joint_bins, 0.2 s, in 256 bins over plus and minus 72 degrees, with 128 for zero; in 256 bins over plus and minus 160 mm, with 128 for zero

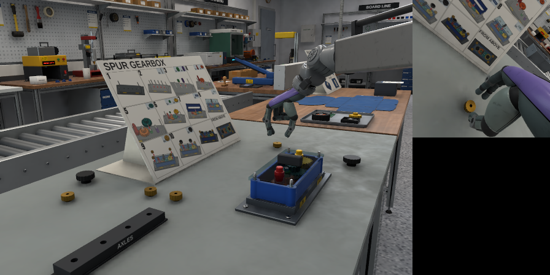R joints 23 83 275 28 -57 -50, 840 -252 898, -1 0 -100, 96 29 -1, 35, tips 15 23 122, 24 73 123, 7 73 123, -9 31 78, -18 32 70. Torso joints 692. Base. Camera 206 507 1137, 77 -59 -25, -62 -79 -2

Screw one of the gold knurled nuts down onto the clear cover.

128 127 129 128 129 128 95 128 128 128 128 128 128 128 128 128 128 128 128 128 128 128 128 128 128 128
